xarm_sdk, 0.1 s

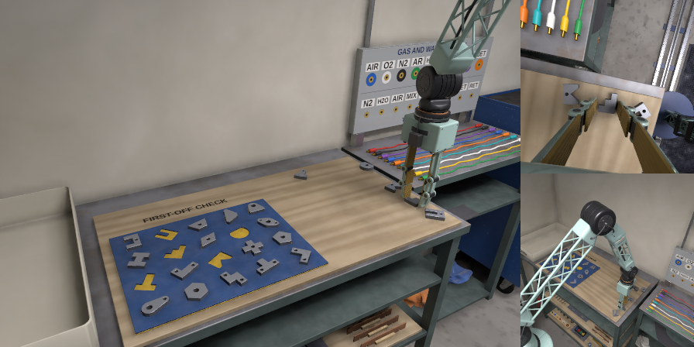R -203 -661 902, 0 0 -100, -2 100 0, 52. Base. Camera 714 -21 1485, -45 -77 -45, -86 51 0
arm.set_servo_cartesian([-203.4, -660.9, 902.3, 179.8, 0.0, -178.9])
arm.set_gripper_position(252)
base.move(0.0, 0.0, 0.0)

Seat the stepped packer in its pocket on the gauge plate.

arm.set_servo_cartesian([-203.5, -660.8, 901.8, 179.9, 0.0, -178.9])
arm.set_gripper_position(160)
base.move(-0.1, 0.0, 0.0)
